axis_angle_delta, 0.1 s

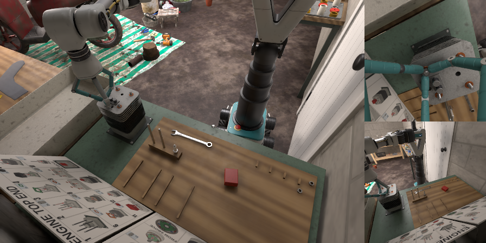R 524 -535 148, 0 1 -100, -42 91 0, 11, tips 0 -10 167, 11 6 167, -12 6 167. Base. Camera 905 -74 662, -57 -25 -78, -32 94 -7

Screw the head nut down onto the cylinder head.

position: -0.2 0.0 0.0; rotation: 0.00 0.00 -1.00 33.0; gripper: 0.0; thumb: 0.0 0.7 -0.5; index: -1.0 -0.6 -0.6; middle: 1.0 -0.5 -0.5
base: 0.0 0.0 0.0
